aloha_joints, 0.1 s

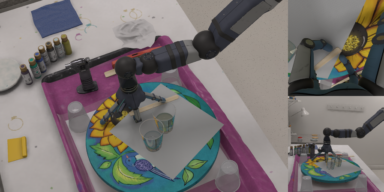R joints 36 38 58 1 -96 84, 410 -295 77, 0 0 -100, -51 -86 0, 30, tips 0 -23 132, 115 0 129, 0 23 133, -115 0 129. Torso joints 512. Base. Camera 1085 429 1472, -43 -42 -80, -62 78 -8
[0.622, 0.668, 1.005, 0.011, -1.676, 1.467, 0.20, 0.000, -0.023, 0.132, 0.115, 0.000, 0.129, 0.000, 0.023, 0.133, -0.115, 0.000, 0.129, 0.512, 0.000, 0.000, 0.000]

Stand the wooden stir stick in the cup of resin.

[0.622, 0.666, 0.996, 0.012, -1.665, 1.466, 0.20, 0.000, -0.022, 0.132, 0.114, 0.000, 0.129, 0.000, 0.023, 0.132, -0.114, 0.000, 0.129, 0.512, 0.000, 0.000, 0.000]
